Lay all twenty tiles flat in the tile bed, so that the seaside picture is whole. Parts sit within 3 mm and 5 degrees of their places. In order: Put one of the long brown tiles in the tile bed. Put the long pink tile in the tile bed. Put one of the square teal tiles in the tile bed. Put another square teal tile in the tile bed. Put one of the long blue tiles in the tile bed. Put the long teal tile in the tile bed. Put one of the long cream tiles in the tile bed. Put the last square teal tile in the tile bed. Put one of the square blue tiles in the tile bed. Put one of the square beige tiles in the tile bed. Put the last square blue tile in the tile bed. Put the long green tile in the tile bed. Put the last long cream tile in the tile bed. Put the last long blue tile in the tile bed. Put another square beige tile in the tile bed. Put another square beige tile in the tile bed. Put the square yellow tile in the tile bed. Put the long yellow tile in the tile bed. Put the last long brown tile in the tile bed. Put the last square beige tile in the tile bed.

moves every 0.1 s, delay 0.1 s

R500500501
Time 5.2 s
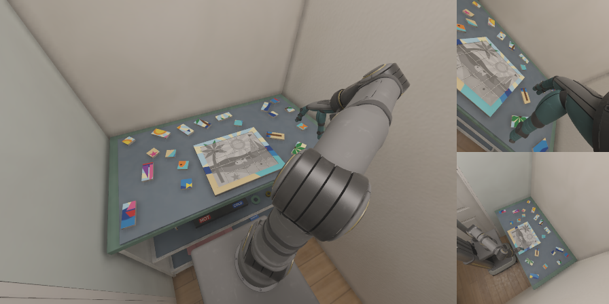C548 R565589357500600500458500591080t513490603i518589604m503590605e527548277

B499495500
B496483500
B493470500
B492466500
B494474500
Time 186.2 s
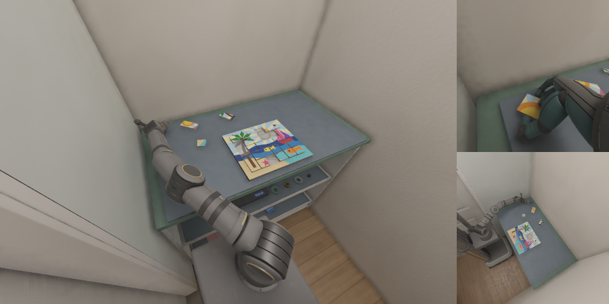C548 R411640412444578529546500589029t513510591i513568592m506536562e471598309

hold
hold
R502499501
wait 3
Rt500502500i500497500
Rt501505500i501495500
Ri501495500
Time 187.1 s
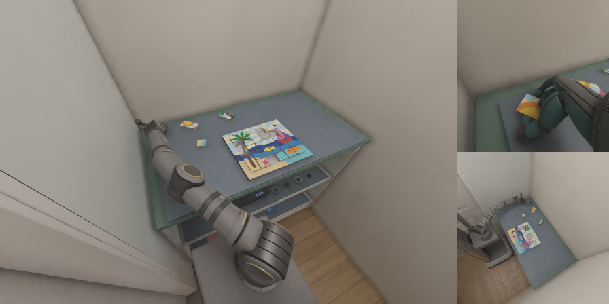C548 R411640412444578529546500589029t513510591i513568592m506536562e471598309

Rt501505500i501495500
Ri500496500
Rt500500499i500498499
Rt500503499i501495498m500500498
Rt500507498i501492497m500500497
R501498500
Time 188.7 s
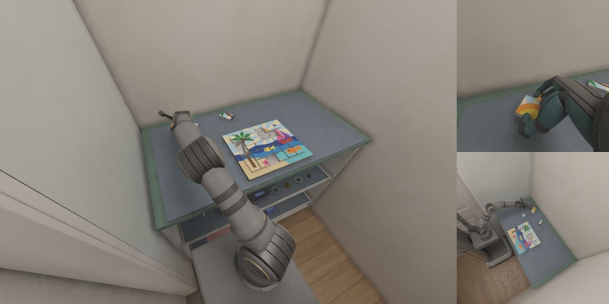C548 R438630412439577518530501596023t513514591i514563592m506538554e485571308

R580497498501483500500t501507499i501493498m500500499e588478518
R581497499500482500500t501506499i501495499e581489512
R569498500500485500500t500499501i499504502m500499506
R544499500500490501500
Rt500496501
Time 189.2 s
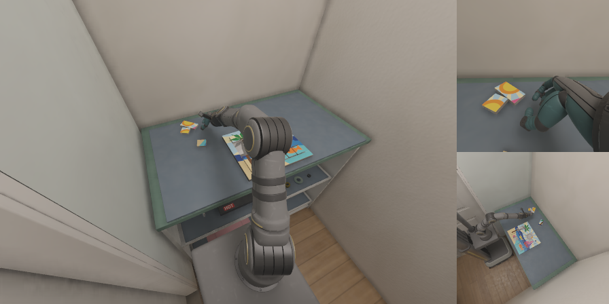C548 R470629410437577504506499600011t514522590i515556590m506537556e521561315

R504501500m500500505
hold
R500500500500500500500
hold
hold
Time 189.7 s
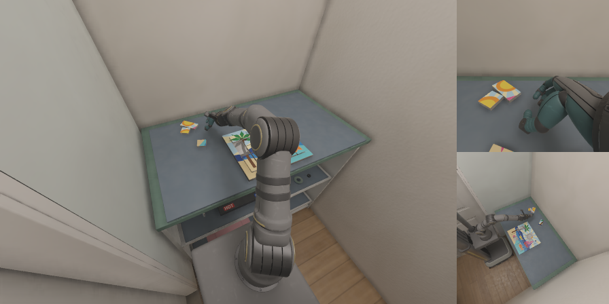C548 R472630410436577503504500600016t514519590i514559591m506536563e525561316

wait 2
Rt500499500i500501500
R499499501500497498500t499494500i499507500
R496499502500494495500t498491500i499509500
R490499503501485489500
R483499504502477483500t500496500
R478498504504470478500
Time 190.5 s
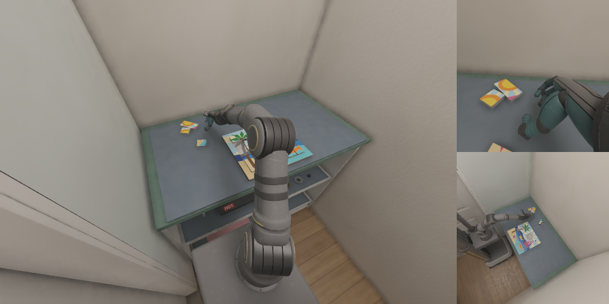C548 R471629411440580499497499600027t512512590i513567591m506536563e522562316

R476498504506467475500
R476498504509466475500
R476499503512466476500
R475499503514466478500
R475499502516465479500
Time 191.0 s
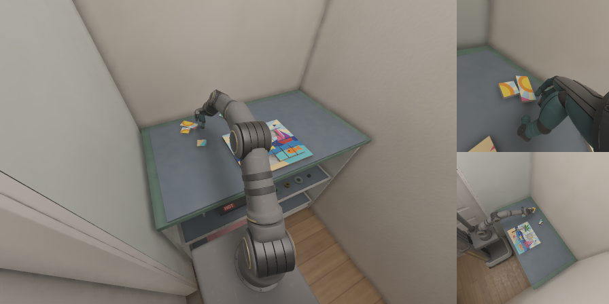C548 R462630412476596487451499587029t513511591i513568591m506536563e512571323

R476499501519465481500
R477500501521465483500
R477500500522465486500
R478501500523466488500
R479504500524467491500
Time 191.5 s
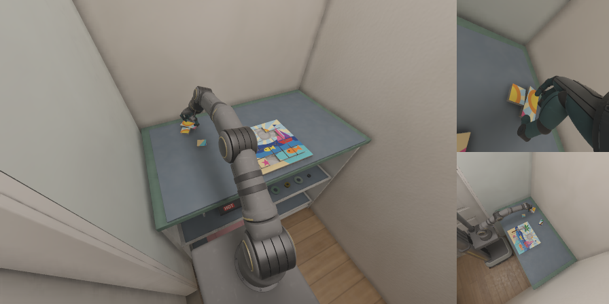C548 R453630413506599511413500550029t513511591i513568591m506536563e506578326

R482508500523469493500
R487512500518477496500
R492514500511485498500
R496514500505493499500
R499512500502497500500
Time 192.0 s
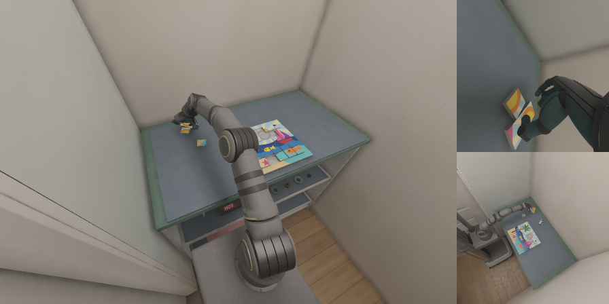C548 R445633414505591542401500511029t513511591i513568591m506536563e507578327

R500508500
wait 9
R500500500
hold
hold
R500502500
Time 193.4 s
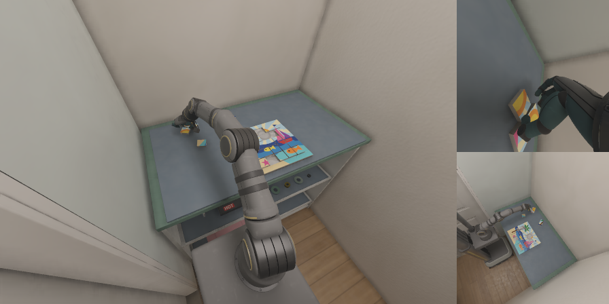C548 R445637414504590544400500509029t513511591i513568591m506536563e507579327

R501505499
R501511499
R501514500
R500513500
R500509500
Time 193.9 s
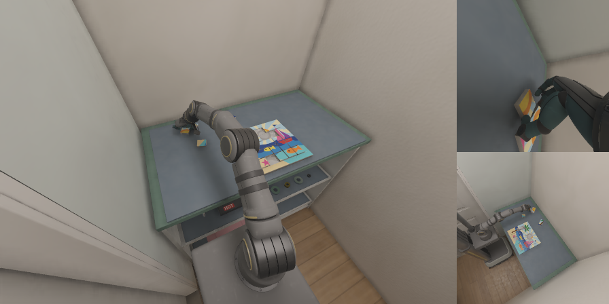C548 R445640414504590544400500509029t513511591i513568591m506536563e508579328

hold
R501501500
hold
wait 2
Rt500505500i500495500
hold
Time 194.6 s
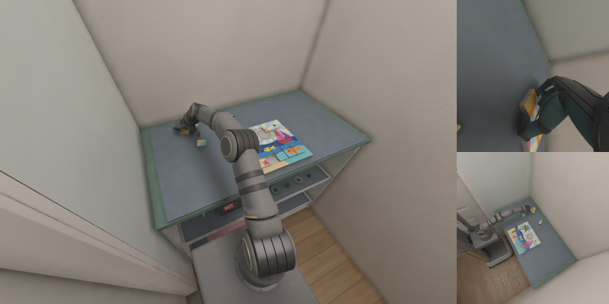C548 R445642414504590544400500509029t513511591i513568591m506536563e508580328

Ri501495500
Rt500500499i500499500
Rt500503499i500496499m500500498
Rt501507499i501493498m500500497
R500496500
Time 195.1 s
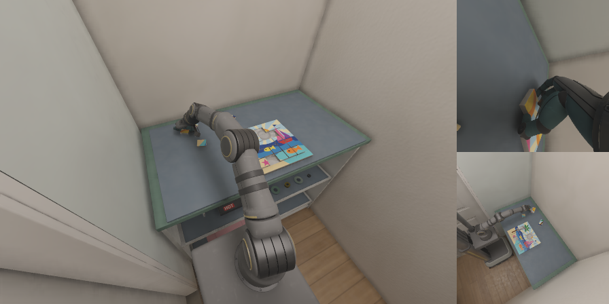C548 R445642414504590544400500509024t513513590i513565591m506536562e508580328

R500488500t501508499i501492498m500500497
R503476500500499500500m500500497
R509465500500497500500
R522466499500494500500m500500497
R539476499500489500500
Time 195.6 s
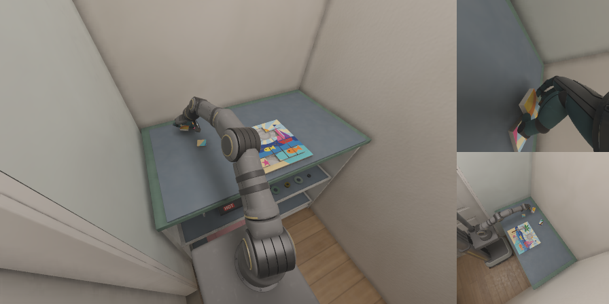C548 R446634414503590544400500507024t514514591i513564591m506536557e508578327

R554492498500484500500
R562504498500482500500t500508498m500500498
R555512498500484500500
R539517499499488500500
R521519499499493500500m500501499
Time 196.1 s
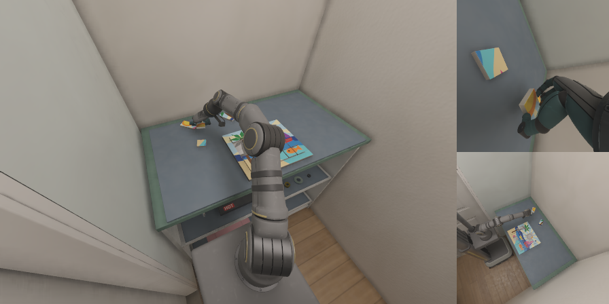C548 R468632413493590544401500485024t513514591i513564591m506537554e523575327

R509517500
R503512500
hold
hold
R500500500
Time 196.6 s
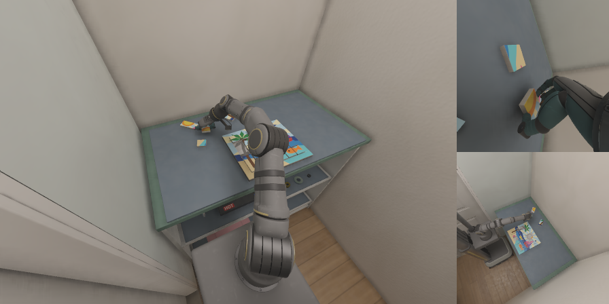C548 R471638413491590543402500481024t513514591i513564591m506537553e527578329

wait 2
R500501500
R500503500
R500507500
R501509500
R501509500
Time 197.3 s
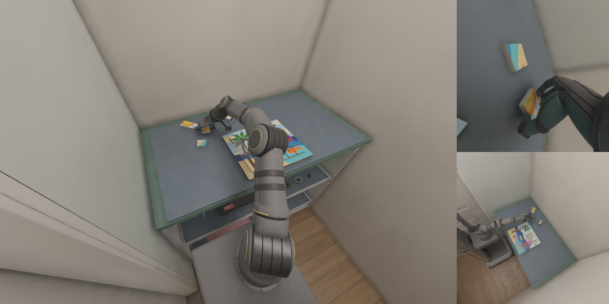C548 R471640413492590543402500481024t513514591i513564591m506537553e527578329

hold
R500503500
hold
hold
hold
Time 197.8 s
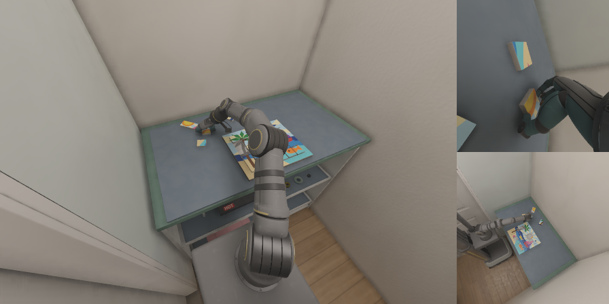C548 R471642413492590543402500481024t513514591i513564591m506537553e527579330

Rt500506499i501494499m500500499
Rt500502500i500498500m500500499
Rt500499500i500501500m500500501
Rm500500501
Rt499498500i500501500
Rt499497500i500502500
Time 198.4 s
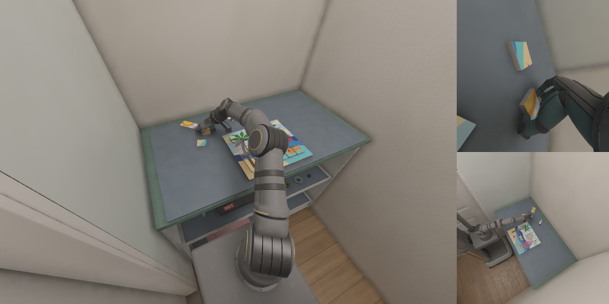C548 R471642413492590543402500481026t513513591i513566591m506537554e527579330

Rt499497500
Ri500502500
R500498500t501500500m500499504
R500491500m500499506
R500482500m500499506
R500471500499503500500m500500505
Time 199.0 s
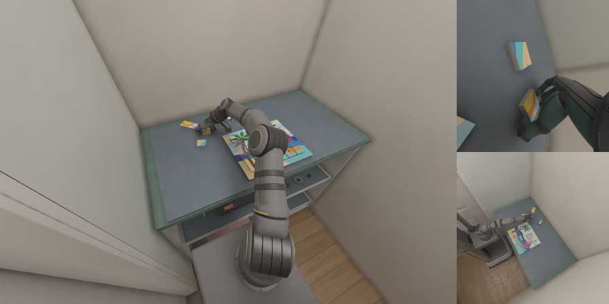C548 R471642413492590543402500481030t513510591i513568591m506537556e527579330

R500464500496506500500
R499470501490515501500
R499482501484523502500
R498494502480530503500
R499498502479533505500
